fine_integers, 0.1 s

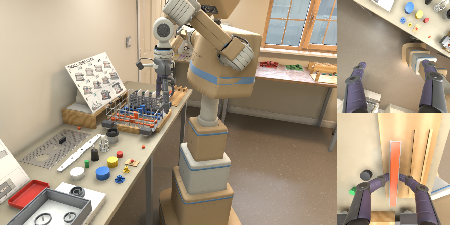R 131 -502 41, 0 1 -100, -83 55 0, 13, tips 0 -15 145, 0 15 146. L 370 421 397, 0 0 -100, 0 -100 0, 126, tips 0 75 146, 0 -74 147. Base. Camera 529 1186 725, -21 -88 -43, -98 22 3
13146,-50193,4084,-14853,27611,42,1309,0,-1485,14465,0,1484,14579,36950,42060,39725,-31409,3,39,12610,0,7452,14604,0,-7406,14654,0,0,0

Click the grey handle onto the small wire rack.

13196,-50196,4229,-14855,27610,41,0,0,1126,12970,0,-2443,12043,36942,42070,39721,-31422,1,33,12610,0,7452,14604,0,-7406,14654,0,0,-1
